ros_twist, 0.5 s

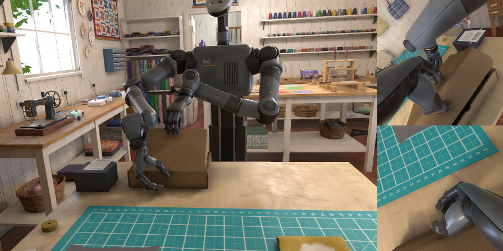R 668 -123 49, -22 74 -64, 64 -38 -67, 27, tips 17 25 124, 25 68 125, 6 68 125, -14 68 121. L 444 -142 174, 6 -2 -100, -97 25 -6, 49, tips 17 -14 124, 27 -80 125, 6 -80 125, -16 -80 121. Base. Camera 1529 218 470, -93 -26 -24, -26 97 -4

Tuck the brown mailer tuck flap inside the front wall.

right_twist: {linear: {x: -0.005, y: 0.005, z: -0.004}, angular: {x: 0.00, y: 0.00, z: 0.00}}
right_gripper: {position: 0.027}
right_thumb: {thumb_x: 0.000, thumb_y: 0.000, thumb_z: 0.000}
right_index: {index_x: 0.000, index_y: 0.000, index_z: 0.000}
right_middle: {middle_x: 0.000, middle_y: 0.000, middle_z: 0.000}
right_ring: {ring_x: 0.000, ring_y: 0.000, ring_z: 0.000}
left_twist: {linear: {x: 0.000, y: 0.000, z: 0.000}, angular: {x: 0.00, y: 0.00, z: 0.00}}
left_gripper: {position: 0.048}
left_thumb: {thumb_x: 0.000, thumb_y: 0.002, thumb_z: 0.000}
left_index: {index_x: 0.000, index_y: 0.000, index_z: 0.000}
left_middle: {middle_x: 0.000, middle_y: 0.000, middle_z: 0.000}
left_ring: {ring_x: 0.000, ring_y: 0.000, ring_z: 0.000}
cmd_vel: {linear: {x: 0.000, y: 0.000}, angular: {z: 0.000}}
